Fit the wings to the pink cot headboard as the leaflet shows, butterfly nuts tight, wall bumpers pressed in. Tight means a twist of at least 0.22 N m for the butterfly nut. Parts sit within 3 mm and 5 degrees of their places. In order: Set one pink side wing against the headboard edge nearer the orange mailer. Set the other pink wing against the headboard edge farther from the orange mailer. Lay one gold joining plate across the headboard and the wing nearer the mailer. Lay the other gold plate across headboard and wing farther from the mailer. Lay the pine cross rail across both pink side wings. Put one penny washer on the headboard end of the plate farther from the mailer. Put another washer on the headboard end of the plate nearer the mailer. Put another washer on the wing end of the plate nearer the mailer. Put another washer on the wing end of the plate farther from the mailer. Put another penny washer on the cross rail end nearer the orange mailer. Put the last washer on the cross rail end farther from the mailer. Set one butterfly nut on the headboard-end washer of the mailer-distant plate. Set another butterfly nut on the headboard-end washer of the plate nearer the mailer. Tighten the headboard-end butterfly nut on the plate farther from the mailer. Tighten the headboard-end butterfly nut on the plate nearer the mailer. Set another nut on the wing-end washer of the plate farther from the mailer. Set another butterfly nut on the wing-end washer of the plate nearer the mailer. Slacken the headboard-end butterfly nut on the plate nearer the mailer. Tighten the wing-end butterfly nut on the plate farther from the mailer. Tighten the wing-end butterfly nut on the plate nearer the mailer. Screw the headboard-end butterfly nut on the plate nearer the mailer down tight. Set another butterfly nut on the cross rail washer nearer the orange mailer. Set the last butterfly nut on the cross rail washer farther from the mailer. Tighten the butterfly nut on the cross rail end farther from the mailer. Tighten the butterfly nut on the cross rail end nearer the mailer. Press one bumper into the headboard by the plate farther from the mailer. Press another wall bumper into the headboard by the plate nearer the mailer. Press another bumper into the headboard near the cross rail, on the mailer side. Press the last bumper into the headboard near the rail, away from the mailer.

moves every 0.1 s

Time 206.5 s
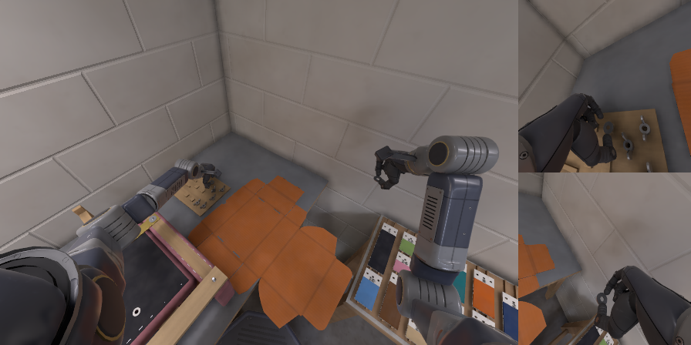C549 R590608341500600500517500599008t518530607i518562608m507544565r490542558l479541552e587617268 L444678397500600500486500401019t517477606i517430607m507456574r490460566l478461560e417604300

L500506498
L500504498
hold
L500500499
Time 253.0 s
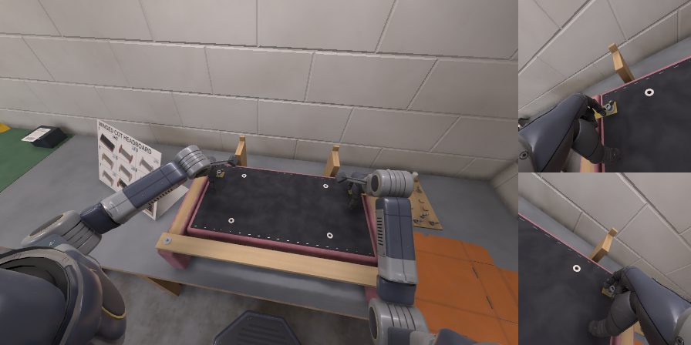C548 R582639350500600500525500597046t515503624i516584626m506544574r490540566l479539559e573628257 L459638368501600500515500401046t515497624i516417626m507456574r490460566l478461560e401596292

R511499509500495500500i500506499 L503500515500497501500i498495500
R514500505500495501500i500507499 L509500512500498500500i498493499e510495514
R516500501501495501500i500508499 L514500508500498500500i499491499e511496514
R517500496501495500500i499507499 L518499502500498500500i500492499e512499513
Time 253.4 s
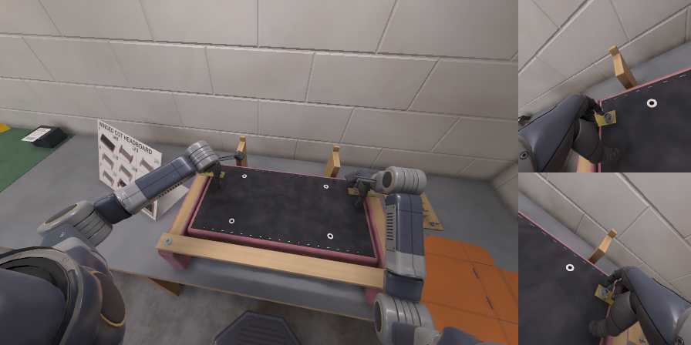C548 R588639351500600500517500599049t515503624i517590625m506544574r490540566l479539559e576626259 L463639372500600499519499402049t515497624i513411625m507456574r490460566l478461560e405595297

R516500492500496500500 L520499496500498500500i501493499e511501510
R514500488500496500500i498503500 L517499491e508502506
R511500485500496500500 L514499486500499500500i502499500e505503502
R506500484500496500500i497498500 L508498483500498499500i503503501e501504498
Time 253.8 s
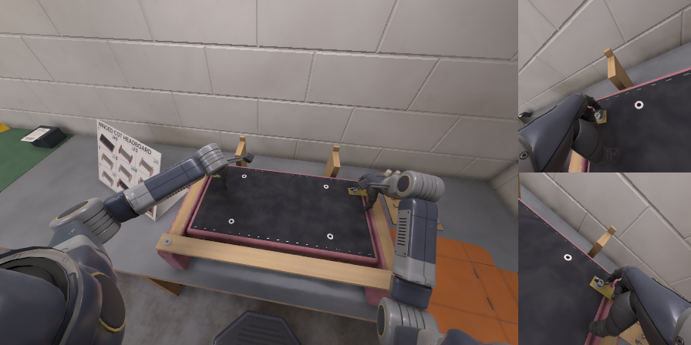C549 R593639346500600500510500600052t515503624i516597625m506544574r490540566l479539559e577627256 L469639368500600499522499402053t515497624i514402624m507456574r490460566l478461560e408596299

R502499485500495500500i498495500 L501499483i503506502
R497500487500495500500i498494501 L494499485500499500500i502508502
R493500489500495500500i499493501 L489499488500498500500i501510502
R489499493500495500500i500492501 L485500494500497500500i499510501
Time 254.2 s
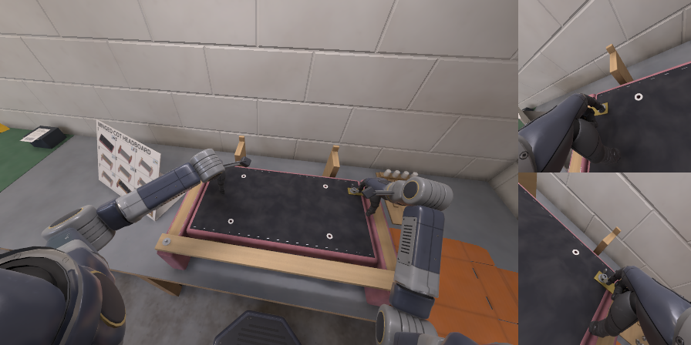C549 R591639342500600501502499600051t515503624i513594625m506544574r490540566l479539559e575628253 L465639364501600500524500403050t515497624i518408626m507456574r490460566l478461560e405598296

R487499497500495500500i501492501 L483500501i498508500
R486500502499495500500i502493501 L484500507500498501500
R487500506499495500500i503496501 L487500512500497500500i497501500
R490500509500494500500 L494500514500497500500i498498500e503495508
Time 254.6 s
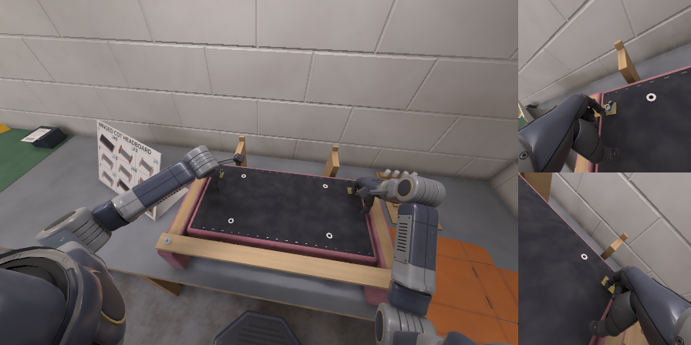C548 R586639344500600500495500600047t515503624i514585626m506544574r490540566l479539559e575628254 L461639368501600500527500404046t515497624i516417626m507456574r490460566l478461560e404598295

R494500512500494500500 L500500515500497500500i498495500e507494513
R499500513500495500500i502503500 L507500514500497500500i499493499
R504500513501495500500i501505499 L513500511i499491499
R509499511501495500500i500506499 L517500505500498500500i500490499
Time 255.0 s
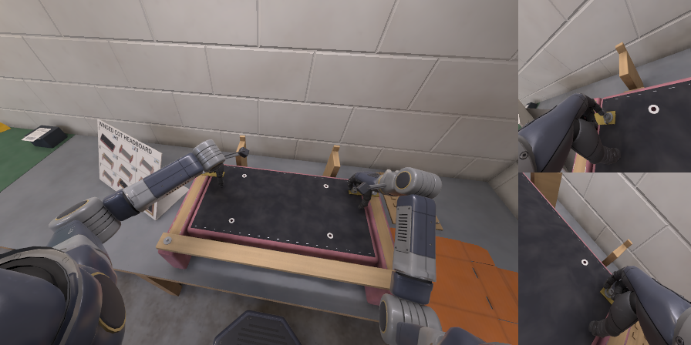C548 R586639349500600500487500599046t515503624i516584626m506544574r490540566l479539559e578626258 L463639372500600499531499405048t515497624i513413625m507456574r490460566l478461560e408596300

R513499508500495500500i500508499 L519500499500498500500
R516499503500495500500i499507499 L518499492501499500500i502496500
R517499499500496500500i499506499 L515498487501499500500
R517500495500496500500i498505499 L508499484500498500500i503503501
